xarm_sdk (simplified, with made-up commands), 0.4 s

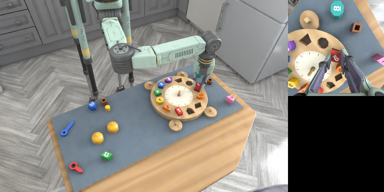R 672 261 73, 0 0 -100, 65 76 0, 25. Base. Camera 1205 -324 838, -58 31 -75, 47 88 0
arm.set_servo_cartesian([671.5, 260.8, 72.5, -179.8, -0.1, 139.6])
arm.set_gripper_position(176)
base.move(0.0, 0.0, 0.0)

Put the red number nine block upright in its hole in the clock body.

arm.set_servo_cartesian([671.4, 260.5, 65.2, -179.9, 0.0, 139.6])
arm.set_gripper_position(112)
